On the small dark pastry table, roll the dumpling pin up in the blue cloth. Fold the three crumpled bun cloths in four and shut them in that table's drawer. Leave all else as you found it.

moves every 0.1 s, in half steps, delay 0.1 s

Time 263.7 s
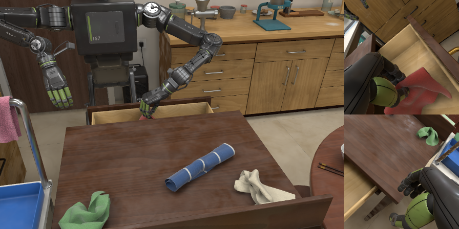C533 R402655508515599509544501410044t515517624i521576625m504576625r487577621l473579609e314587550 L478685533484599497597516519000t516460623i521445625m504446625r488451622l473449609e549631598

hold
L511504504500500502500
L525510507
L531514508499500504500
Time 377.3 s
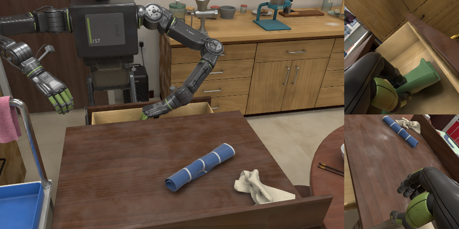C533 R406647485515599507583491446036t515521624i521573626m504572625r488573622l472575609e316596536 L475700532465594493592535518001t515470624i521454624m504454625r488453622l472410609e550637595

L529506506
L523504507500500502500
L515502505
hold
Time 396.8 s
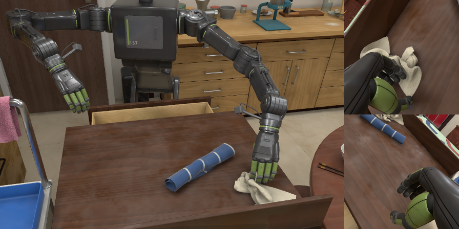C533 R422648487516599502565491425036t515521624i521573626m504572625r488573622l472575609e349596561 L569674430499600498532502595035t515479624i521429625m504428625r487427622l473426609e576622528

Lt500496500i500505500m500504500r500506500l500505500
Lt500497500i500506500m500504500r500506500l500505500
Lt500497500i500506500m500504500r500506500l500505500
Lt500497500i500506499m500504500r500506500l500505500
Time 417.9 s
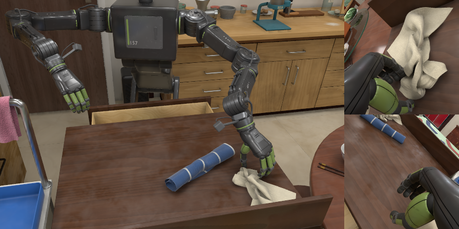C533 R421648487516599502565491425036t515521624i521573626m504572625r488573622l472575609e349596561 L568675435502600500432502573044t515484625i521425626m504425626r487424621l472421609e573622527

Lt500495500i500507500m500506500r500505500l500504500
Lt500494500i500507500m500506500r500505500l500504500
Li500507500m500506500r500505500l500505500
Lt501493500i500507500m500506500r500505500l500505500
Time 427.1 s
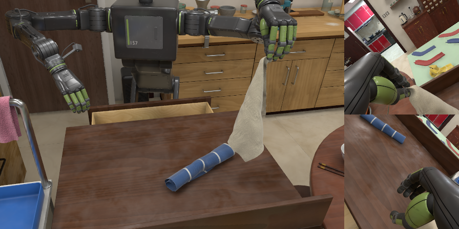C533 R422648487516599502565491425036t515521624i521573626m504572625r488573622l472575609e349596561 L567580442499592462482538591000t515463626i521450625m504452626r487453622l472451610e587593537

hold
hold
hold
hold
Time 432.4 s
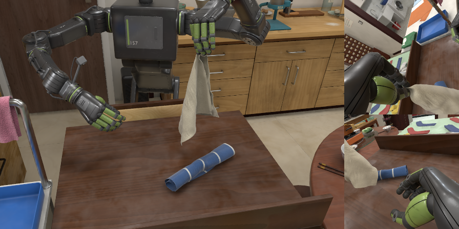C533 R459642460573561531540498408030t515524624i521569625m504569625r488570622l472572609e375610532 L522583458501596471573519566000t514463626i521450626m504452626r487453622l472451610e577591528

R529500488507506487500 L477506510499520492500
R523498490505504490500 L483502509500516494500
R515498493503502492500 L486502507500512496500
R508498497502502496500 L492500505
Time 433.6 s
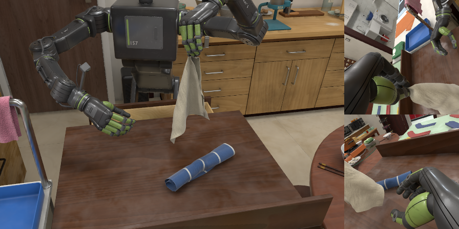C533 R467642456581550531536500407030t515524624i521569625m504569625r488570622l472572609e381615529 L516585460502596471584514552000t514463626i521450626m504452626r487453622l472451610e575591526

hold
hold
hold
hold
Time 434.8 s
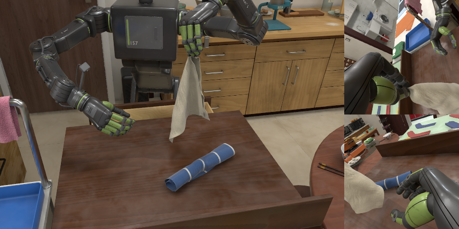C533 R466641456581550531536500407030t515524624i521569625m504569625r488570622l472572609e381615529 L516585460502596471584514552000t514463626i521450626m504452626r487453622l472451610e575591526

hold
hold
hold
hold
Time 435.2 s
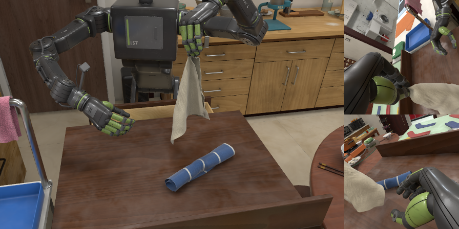C533 R466641456581550531536500407030t515524624i521569625m504569625r488570622l472572609e381615529 L516585460502596471584514552000t514463626i521450626m504452626r487453622l472451610e575591526

hold
hold
hold
hold
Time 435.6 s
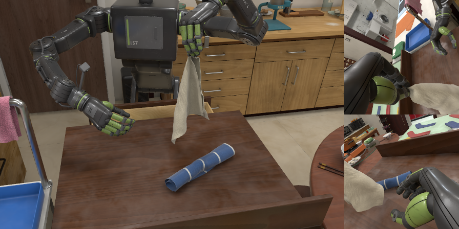C533 R466641456581550531536500407030t515524624i521569625m504569625r488570622l472572609e381615529 L516585460502596471584514552000t514463626i521450626m504452626r487453622l472451610e575591526

hold
hold
hold
hold
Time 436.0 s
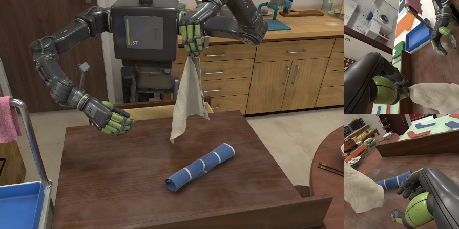C533 R466641456581550531536500407030t515524624i521569625m504569625r488570622l472572609e381615529 L516585460502596471584514552000t514463626i521450626m504452626r487453622l472451610e575591526

hold
hold
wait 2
R500498504500498500500 L496498506500506498500
L493498511500510498500
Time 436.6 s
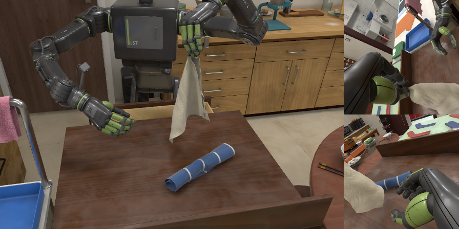C533 R466641456581550531536500407030t515524624i521569625m504569625r488570622l472572609e381615529 L516585461502596471584514552000t514463626i521450626m504452626r487453622l472451610e575591526

R504498504500496500500 L491498515498514500500
R504496504500496500500 L489498519498520500500
R506496506500494500500 L488498521498524500500
R506496506500494500500 L486498523498526500500
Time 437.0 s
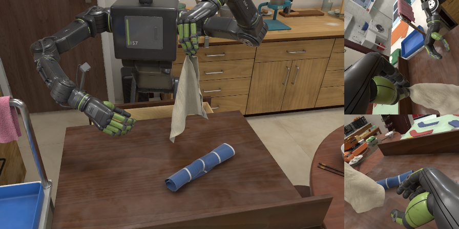C533 R467641456580550534539500408030t515524624i521569625m504569625r488570622l472572609e382615529 L514585463498595470590514540000t514462626i521450626m504452626r487453622l472451610e575591526

R506496506500494500500 L486498525498526498500
R504496504500494500500 L486498525498526498500
R506496506500494500500 L484496525498526498500
R506498506500494500500 L484498523498526500500
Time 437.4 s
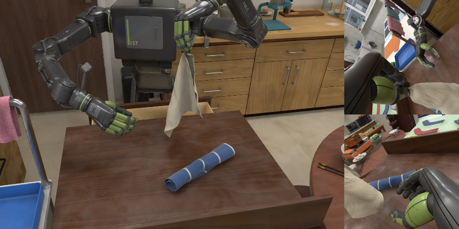C533 R469641457578550537543500410030t515524624i521569625m504569625r488570622l472572609e384615527 L511585468493595469597514522000t514462626i521450626m504452626r487453622l472451610e575593525

R506498506500494500500 L486498525498526500500
R506496506500494500500 L486498525498526500500
R506496506500494500500 L484498525498526498500
R504496506500494500500 L484498525500526498500
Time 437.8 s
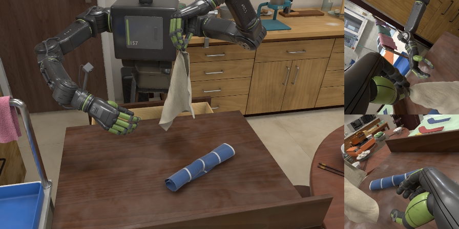C533 R470641458576550541547500412030t515524624i521569625m504569625r488570622l472572609e387616526 L508585473487594469599514502000t514462626i521450626m504452626r487453622l472451610e573594524

R506496506500494500500e518512495 L484498525500526500500
R506496504500494500500 L486498525498526500500
R506498506500492500500 L486498525498526500500
R506496506 L484498525500528500500
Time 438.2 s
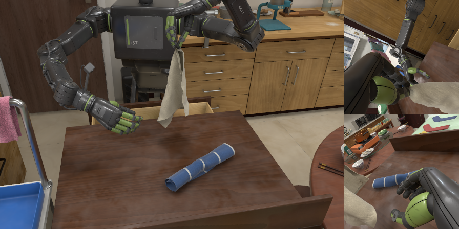C533 R472641458574550545551501414030t515524624i521569625m504569625r488570622l472572609e390617525 L505585478482594471598513483000t514462626i521450626m504453626r487453622l472451610e571595523

R506496506500494500500 L484498525500528502500
R504496506500494500500 L484498527498526502500
R506496506500494500500 L484498527498526500500
R506496506498494498500 L484498527498526500500e487498493
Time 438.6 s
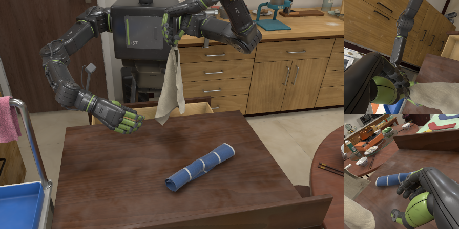C533 R473641459572550548555501417030t515524624i521569625m504569625r488570622l472572609e392617524 L502585483475593474592514464000t514462625i521450626m504453626r487453622l472451610e569596521

R506496506498494498500 L484498525500524500500
R504498504500494500500 L486496523500522500500
R502496504 L489496519500516500500
R502496504500498500500 L493498513498512500500
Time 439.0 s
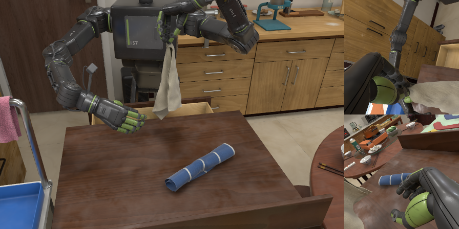C533 R475640460570550551559500419030t515524624i521569625m504569625r488570622l472572609e395617523 L498585488471593478584514448000t514462625i521449626m504453626r487453622l472451610e566596520

R500498504500498500500 L495498508
L496498504500502500500
hold
hold
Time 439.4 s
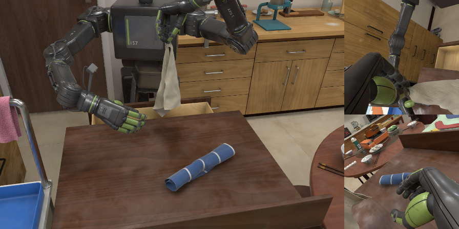C533 R475640460570550552560500420030t515524624i521569625m504569625r488570622l472572609e396617523 L498585489470593479582514445000t514462625i521449626m504453626r487453622l472451610e565596519

hold
hold
hold
hold
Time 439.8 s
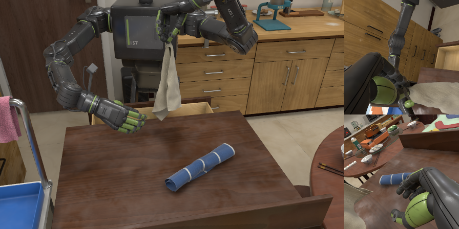C533 R475640460570550552560500420030t515524624i521569625m504569625r488570622l472572609e396617523 L498585489470593479582514445000t514462625i521449626m504453626r487453622l472451610e565596519

hold
hold
hold
hold
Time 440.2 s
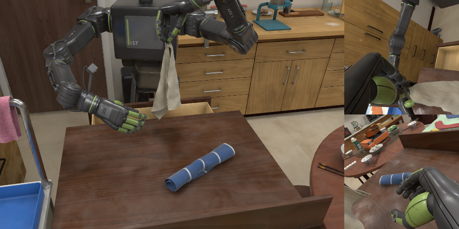C533 R475640460570550552560500420030t515524624i521569625m504569625r488570622l472572609e396617523 L498585489470593479582514445000t514462625i521449626m504453626r487453622l472451610e565596519

hold
hold
hold
hold
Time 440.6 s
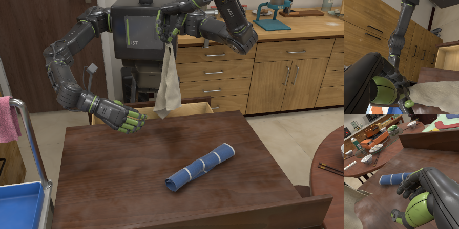C533 R475640460570550552560500420030t515524624i521569625m504569625r488570622l472572609e396617523 L498585489470593479582514445000t514462625i521449626m504453626r487453622l472451610e565596519

hold
hold
hold
hold
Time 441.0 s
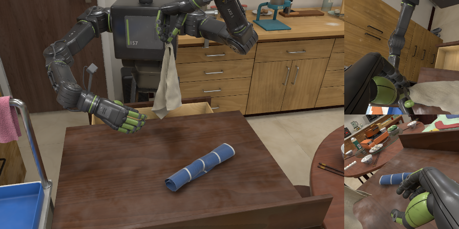C533 R475640460570550552560500420030t515524624i521569625m504569625r488570622l472572609e396617523 L498585489470593479582514445000t514462625i521449626m504453626r487453622l472451610e565596519

hold
hold
hold
hold
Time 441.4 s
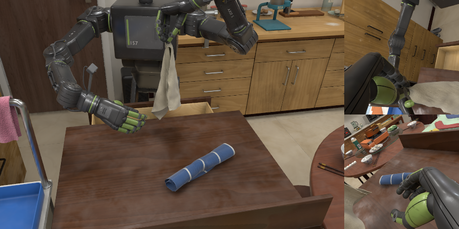C533 R475640460570550552560500420030t515524624i521569625m504569625r488570622l472572609e396617523 L498585489470593479582514445000t514462625i521449626m504453626r487453622l472451610e565596519

hold
hold
hold
hold
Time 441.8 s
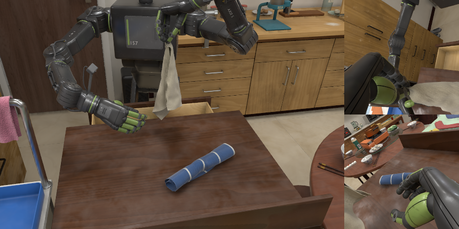C533 R475640460570550552560500420030t515524624i521569625m504569625r488570622l472572609e396617523 L498585489470593479582514445000t514462625i521449626m504453626r487453622l472451610e565596519

hold
hold
R504496504498498498500r500496500l500496500
R508496505498498496500t500504500i499497500m500499500
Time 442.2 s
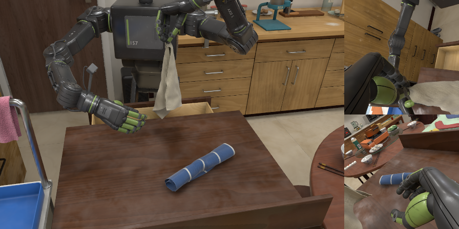C533 R475640460570550552560500420030t515524624i521569625m504569625r488570622l472572609e396617523 L498585489470593479582514445000t514462625i521449626m504453626r487453622l472451610e565596519

R515496507497496492500i500496500m500496500
R519494509495494490500i500498500m500499500
R523494510495492488500i500498500m500498500
R525496512495492486500t500503500i500498500
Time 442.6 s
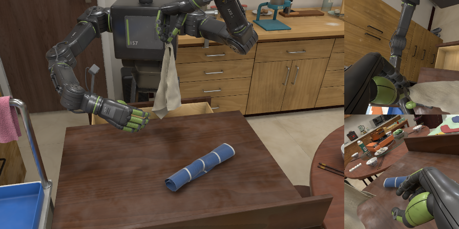C533 R478640461570547553562494422024t515528624i521566625m504567625r488566622l472568609e399619523 L498585489470593479582514445000t514462625i521449626m504453626r487453622l472451610e565596519

R525494510493494487500t500499500i500499500m500501500
R527494510493492486500t500500501m500499500
R525494510493492487500t500499500
R527494512493492486500
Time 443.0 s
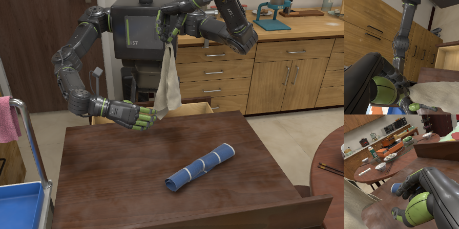C533 R484639463572543555566485426023t515528625i521565625m504566625r488566622l472568609e403622522 L498585489470593479582514445000t514462625i521449626m504453626r487453622l472451610e565596519

R525494512495492486500
R525494512495492486500
R523496510495494488500
R521494508495494488500
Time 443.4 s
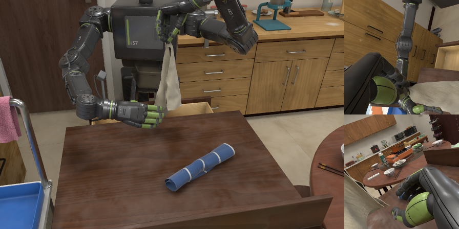C533 R490638464572538557568475431022t515528624i521565625m504565625r488566622l472568609e410624522 L498585489470593479582514445000t514462625i521449626m504453626r487453622l472451610e565596519

R515496507495494490500
R511496507
R504496506498498498500
hold
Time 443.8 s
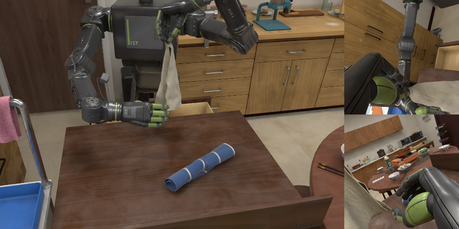C533 R494638465573536559569470434022t515528624i521565625m504565625r488566622l472568609e415625522 L498585489470593479582514445000t514462625i521449626m504453626r487453622l472451610e565596519

hold
hold
hold
hold
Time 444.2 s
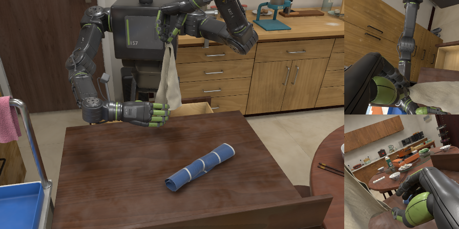C533 R494637465572536559569469434022t515528624i521565625m504565625r488566622l472568609e416625522 L498585489470593479582514445000t514462625i521449626m504453626r487453622l472451610e565596519

hold
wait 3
R498500506
R499502508
R501504510
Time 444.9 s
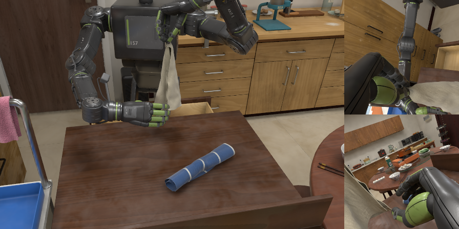C533 R494638465572536559569469434022t515528624i521565625m504565625r488566622l472568609e416625522 L498585489470593479582514445000t514462625i521449626m504453626r487453622l472451610e565596519

R501504512
R503504514
R503504514
R505504514
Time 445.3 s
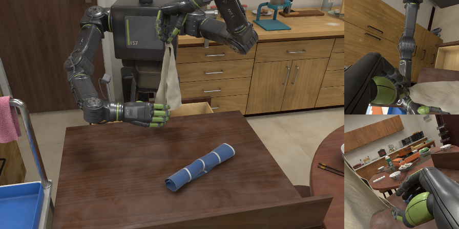C533 R494639467572536559569469434022t515528624i521565625m504565625r488566622l472568609e414627522 L498585489470593479582514445000t514462625i521449626m504453626r487453622l472451610e565596519

R507504512
R507504512
R507504512
R509502511
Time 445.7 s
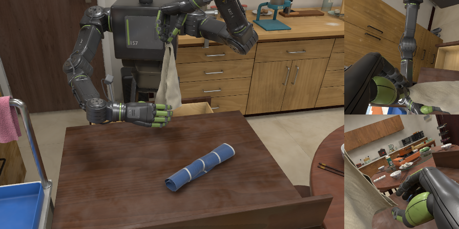C533 R496641469572536559569469434022t515528624i521565625m504565625r488566622l472568609e412629523 L498585489470593479582514445000t514462625i521449626m504453626r487453622l472451610e565596519

R509502511
R509502511
R509502509
R507500508
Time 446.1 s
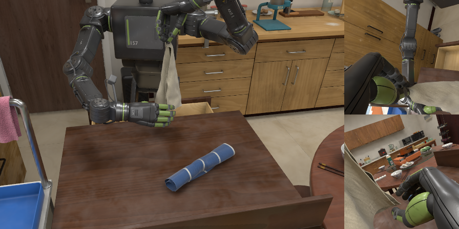C533 R498642471572536559569469434022t515528624i521565625m504565625r488566622l472568609e412630524 L498585489470593479582514445000t514462625i521449626m504453626r487453622l472451610e565596519

R505498508
hold
hold
hold
